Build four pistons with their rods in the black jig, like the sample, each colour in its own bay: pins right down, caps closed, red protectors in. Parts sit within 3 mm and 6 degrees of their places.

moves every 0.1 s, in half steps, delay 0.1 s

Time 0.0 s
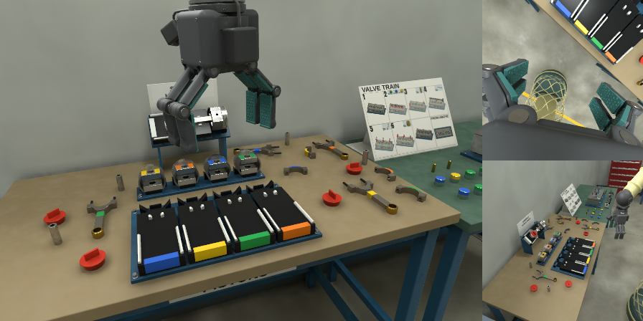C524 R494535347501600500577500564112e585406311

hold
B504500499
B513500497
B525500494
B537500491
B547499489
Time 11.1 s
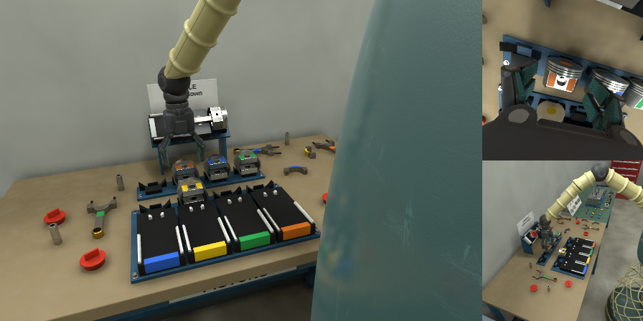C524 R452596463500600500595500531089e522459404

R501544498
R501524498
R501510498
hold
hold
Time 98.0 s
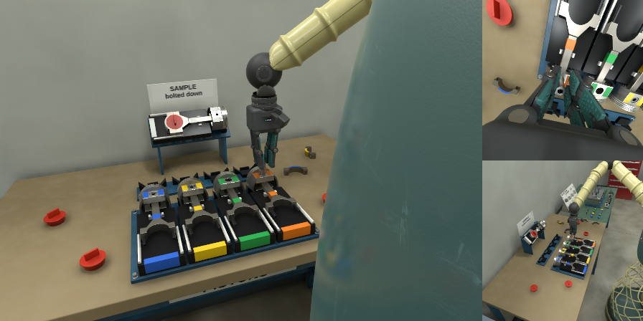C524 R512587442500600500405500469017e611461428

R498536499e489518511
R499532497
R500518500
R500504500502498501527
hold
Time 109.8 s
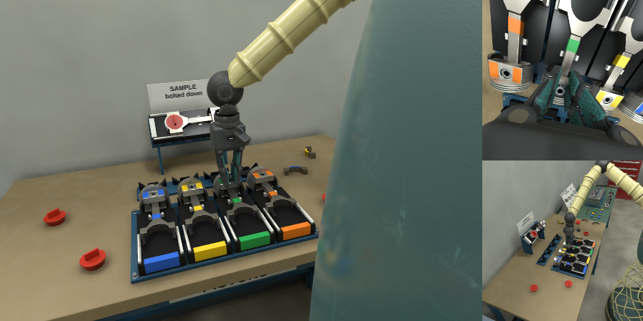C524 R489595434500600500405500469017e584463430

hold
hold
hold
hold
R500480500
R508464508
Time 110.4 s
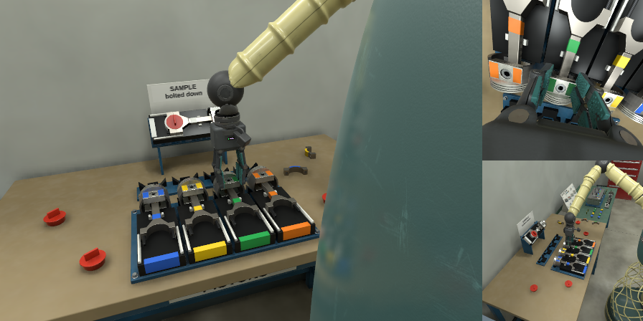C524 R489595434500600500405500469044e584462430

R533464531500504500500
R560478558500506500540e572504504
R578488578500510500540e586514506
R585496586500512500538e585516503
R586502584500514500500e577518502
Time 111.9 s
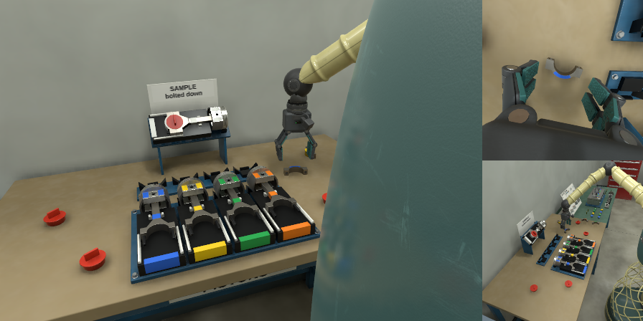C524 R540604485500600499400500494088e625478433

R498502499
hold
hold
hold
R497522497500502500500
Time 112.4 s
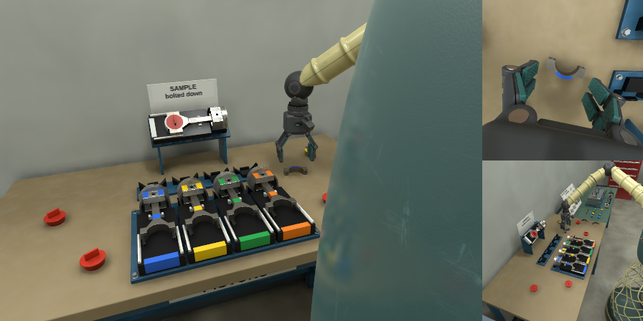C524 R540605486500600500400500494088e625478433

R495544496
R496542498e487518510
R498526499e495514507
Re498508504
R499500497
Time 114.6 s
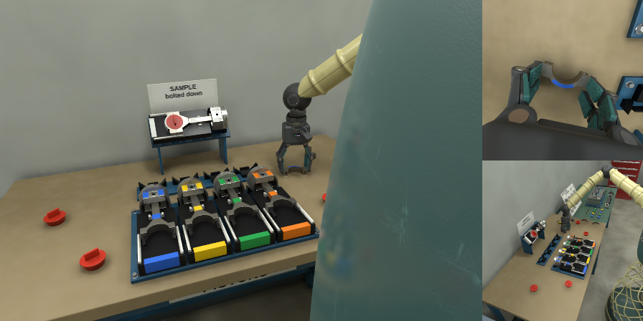C524 R539613485500600500400500495075e624485436

Re536542502
Re534542501
Re530542502
R495480496500504500500e525520497
R493456491500506500500e518492493
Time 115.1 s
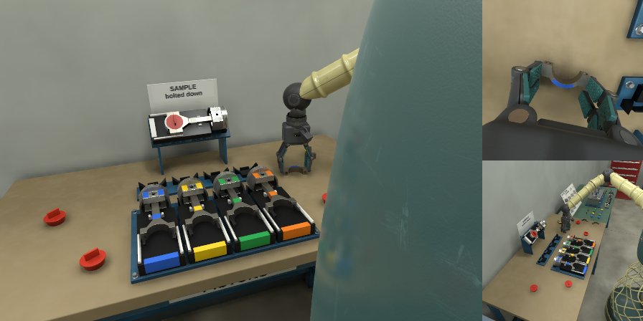C524 R539612485500600500400500497075e632494436

R480436474500516500500e508474490
R467428456500528500500
R457432443500536500500
R453440437498542499500
R451450436498546499500
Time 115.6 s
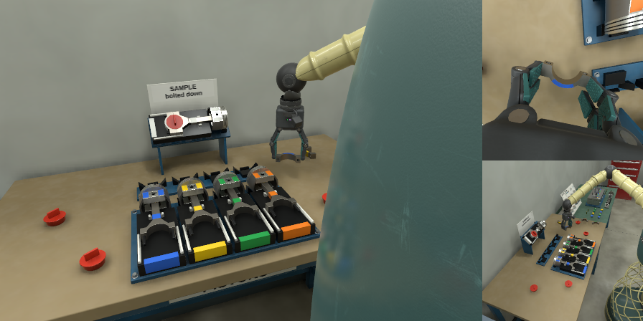C524 R531596475500600501402500520075e633487434

R449456435497546501500e474464495
R448464433497548501500e471468497
R448470433498552499500e462464497
R448478433498554499500e456462497
R448484433500552500500e453464498
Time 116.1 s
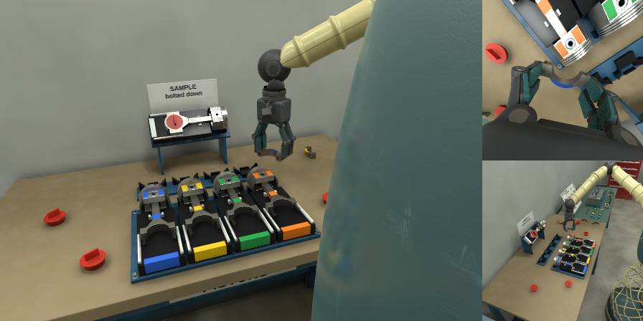C524 R518586457500600500422500563075e624476432

R448488433499554502500
R448492433499556502500
R450496433497556501500
R448496433498556499500e438470493
R450500433500556500500
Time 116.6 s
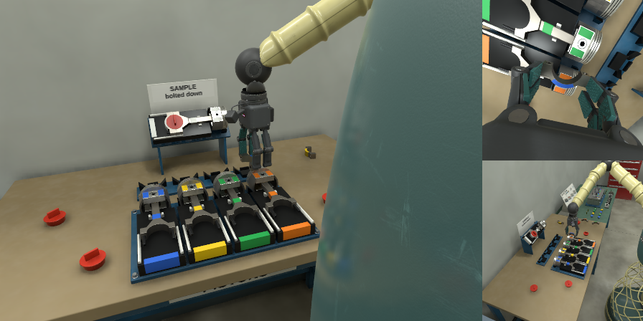C524 R502584436500600500470500595075e605463430

R450502433499556502500
R450502433499556502500e428470485
R450504433500556500500e426472484
R449508435497556501500e422470480
R449508435497556501500e419470475
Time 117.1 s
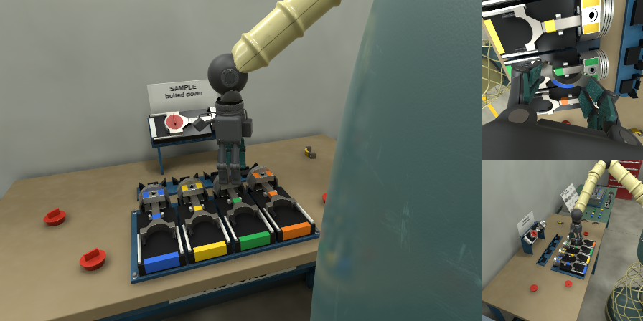C524 R489585418500600500524500597075e584454425

R450508433499556502500e417472470
R449510431500554500500e414472466
R447510430500552500500e412474463
R447510430499550502500
R447510430499548502500
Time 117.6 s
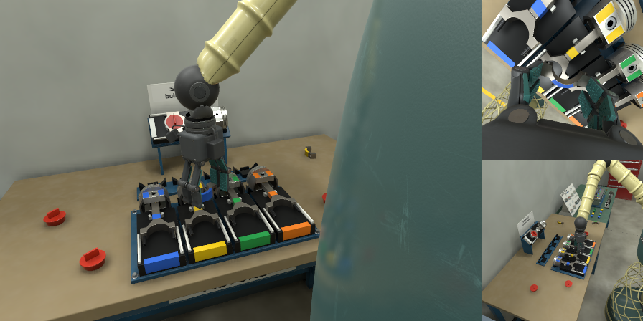C524 R475588399500600500569500572075e559446414

R445512429499548502500e411482449
R444514427499544502500e411488448
R444520427499540502500e409492444
R448528433500536500500e412500446
R455536442500530500500
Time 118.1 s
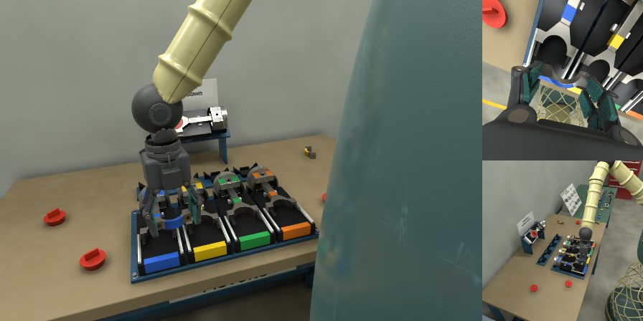C524 R460594379501600500592499539075e534443399

R472534462499518502500
R489524485
R501512498
hold
R500500500
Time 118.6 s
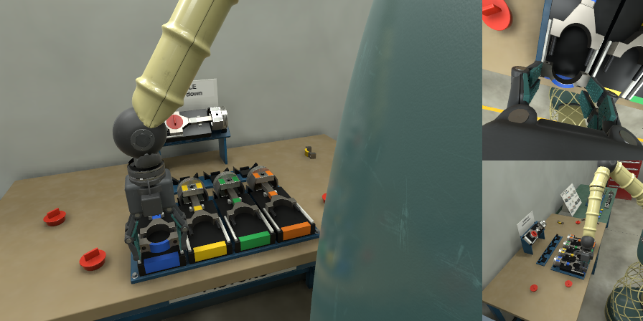C524 R456600374500600500595500531075e525445394

hold
hold
hold
hold
hold
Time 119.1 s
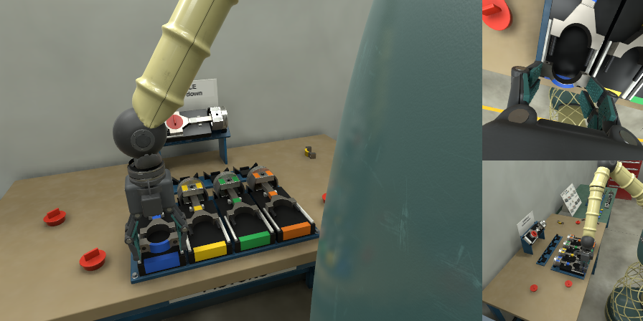C524 R456600374500600500595500531075e525445394

R500500500
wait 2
R500510504
R500520506
R498518506
R498510506
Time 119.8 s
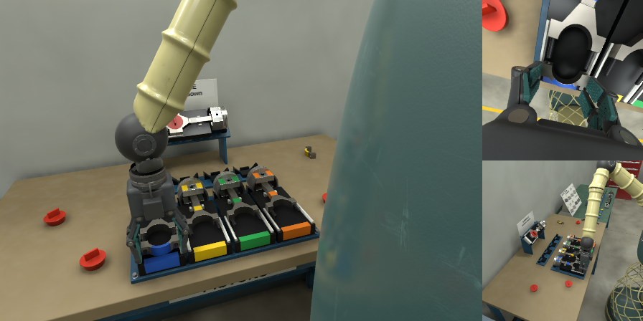C524 R456603375500600500595500531075e523447394

R498506510
R497502518
R494502524e510514522
R492502529e511516524
R492502529
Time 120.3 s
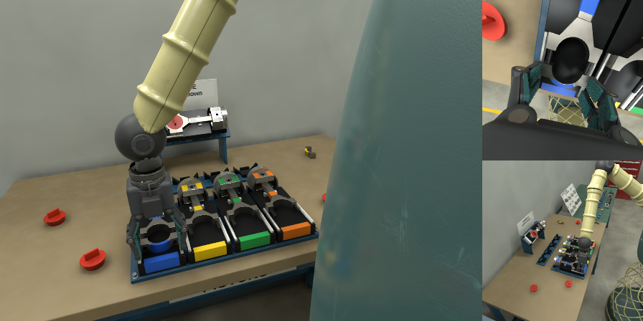C524 R454603380500600500595500532075e525450398

R494504526
R497504516
R499504508500500500514
R501504503500500500513
hold
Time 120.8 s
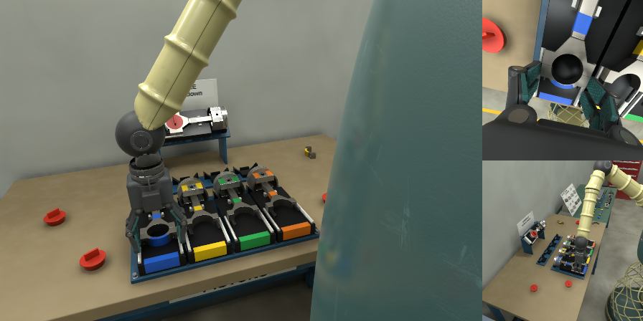C524 R453604383501600500595500531087e526451400

hold
hold
hold
hold
R500480500
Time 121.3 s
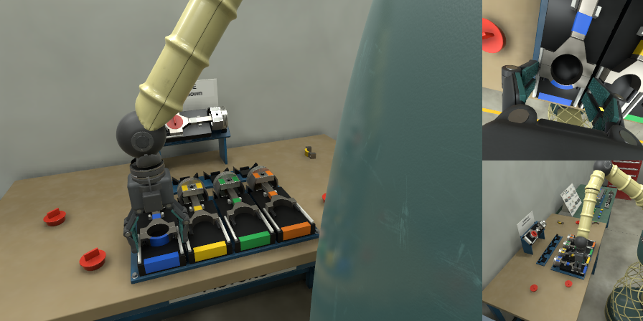C524 R453604383500600500595500531088e526451400

R506462502
R536464513500492500500e549474512
R572478524500486500500e570476525
R596490534500480500500e582478532
R604498537500474500500e587484536
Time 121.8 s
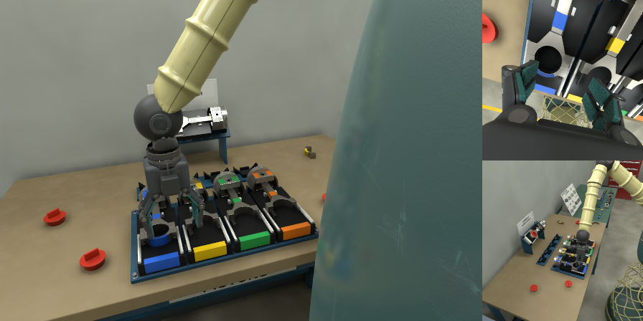C524 R467597389500600500591500541088e541445405

R604500537500472500500e589490535
R604502537501470498500e590492534
R604504535501466498500e593498532
R604504537501464498500e596500530
R602504536501464498500e599504527
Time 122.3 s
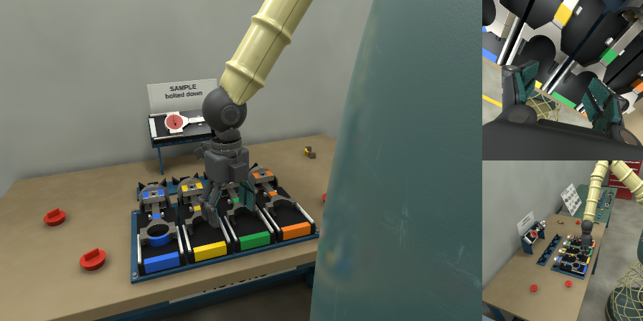C524 R493597398499600500577501564088e561443412

R600504536501464498500e603506524
R600504536501462498500e606508521
R600502536501460498500e609510515
R600502536501460498500e611512510
R599502537501460498500e614514502
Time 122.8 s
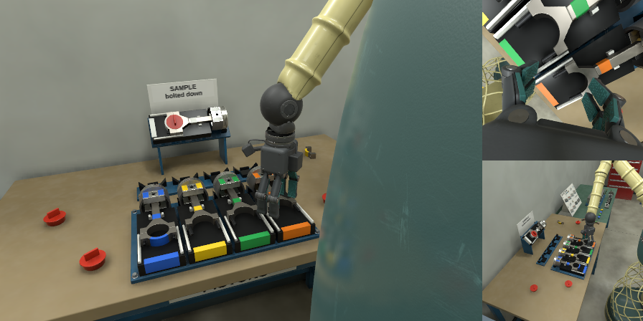C524 R524598409499600500545501589088e598446420

R600504536501460498500e614518498
R600504536502460496500e614518492
R598504535502458496500e613520485
R597502537501458498500e614520476
R599502537501460498500e613520469
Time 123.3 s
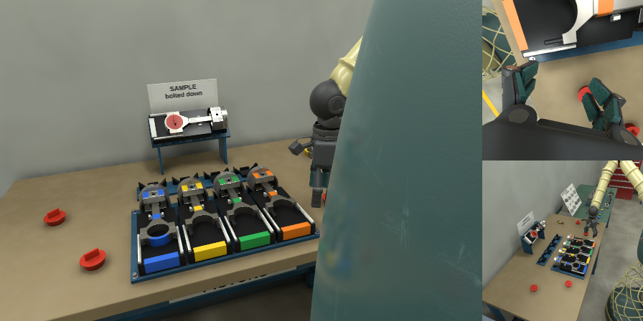C524 R551599419499600499506501600088e632452417

R601502538503462497500e609522463
R601502538503462497500e605522457
R601502538501462498500e597520454
R601502538501464498500e588518450
R601502538502466496500e556492450
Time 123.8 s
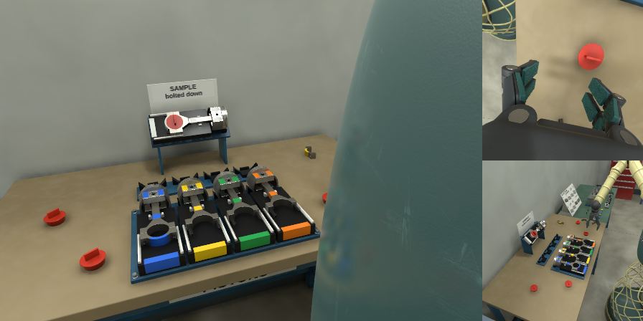C524 R579600430498600499470500595088e663459405

R606502538502466496500e508452456
R605502540502468496500e476430464
R603500539502472496500e469438472
R603502539502476496500e473452478
R593504537501480498500e477466488
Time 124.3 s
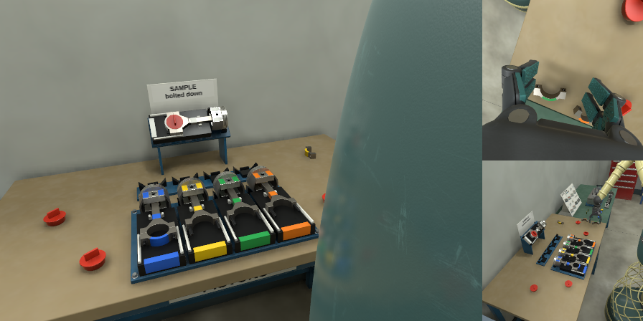C524 R607602440499600500444500583088e662446395

R573510528501486498500e479480498
R542510518e475486507
R517510507501498498500e473490513
R504506500e472490514
Re474488511
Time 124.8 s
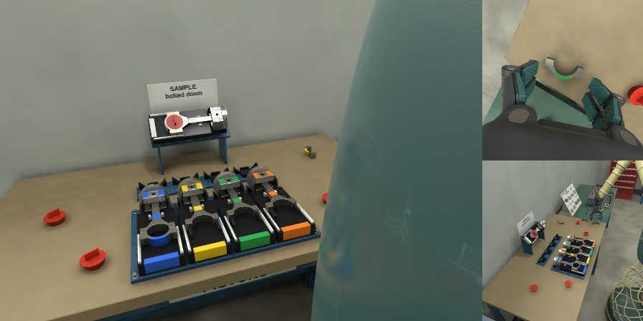C524 R618605444499600499438500578088e658444395

hold
hold
hold
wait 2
R496498498
hold
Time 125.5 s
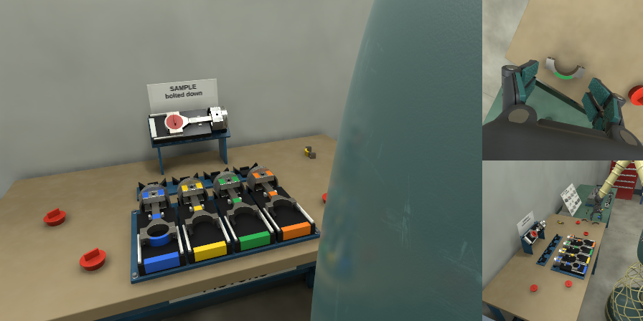C524 R618604445500600500438500579088e654442397

hold
hold
R498522499e471504523
R496542498e447508543
R496540498
